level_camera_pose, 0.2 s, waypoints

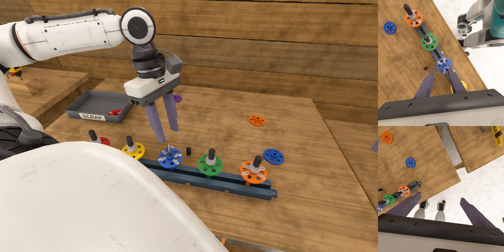R 373 221 148, 0 100 0, 66 0 -75, 128. L -58 335 347, 14 98 -11, -59 -1 -81, 44. Base. Head 49 42. Camera 514, 0 67 74, 100 0 0
R593555287500600500566500425128 L485584337514598489441499419044 B500500500 E500500

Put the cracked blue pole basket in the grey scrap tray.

L486594332518597485436500423044
